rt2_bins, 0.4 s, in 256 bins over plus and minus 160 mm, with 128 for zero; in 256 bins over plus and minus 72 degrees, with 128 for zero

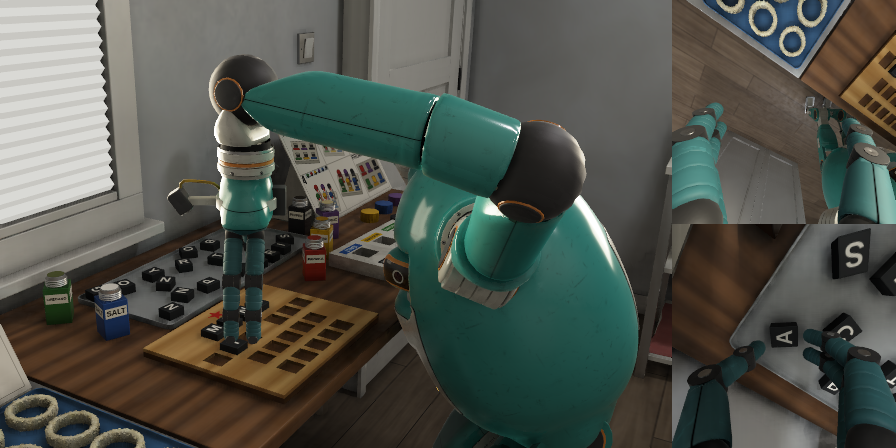R 474 -507 52, 0 0 -100, -22 98 0, 41, tips 0 -30 145, 12 29 146, -12 29 146. L 372 402 258, 0 0 -100, 0 -100 0, 126, tips 0 75 145, 12 -74 147, -12 -74 147. Base. Camera 293 1153 606, -2 -95 -32, -100 2 2

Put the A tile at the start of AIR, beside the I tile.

0 128 128 126 128 128 128 171 128 128 128 128 128 128 128 128 128 128 128 128 128 128 128 0 128 128 128 128 128 128 128 128 128 128 128 128
